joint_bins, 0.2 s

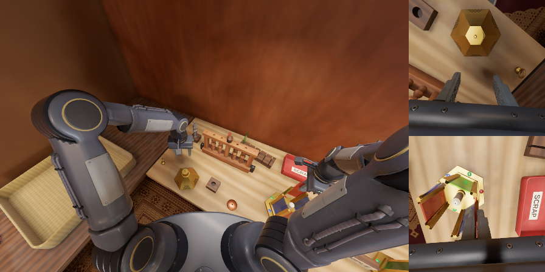R joints -47 14 -96 124 0 42 70, 257 -411 183, 0 1 -100, 89 -45 0, 2. L joints -12 36 6 104 -30 51 38, 442 108 161, 0 0 -100, 0 100 0, 55. Torso joints 578. Base. Head 0 50. Camera 48 -1 769, 64 0 -77, 0 -100 0

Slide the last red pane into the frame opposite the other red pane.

185 141 176 133 151 108 106 0 128 128 128 128 128 128 128 129 128 128 128 128 128 128
